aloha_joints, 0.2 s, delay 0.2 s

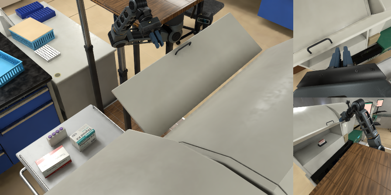R joints 105 101 -33 93 -84 86 18, 613 -443 641, 84 -21 -50, -29 -95 -9, 12. Torso joints 415. Camera 1389 -1281 1492, -49 48 -73, 70 71 -1
[1.832, 1.766, -0.577, 1.621, -1.463, 1.503, 0.311, 0.13, 0.415]

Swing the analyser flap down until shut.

[1.630, 1.784, -0.592, 1.279, -1.425, 1.449, -0.098, 0.13, 0.415]
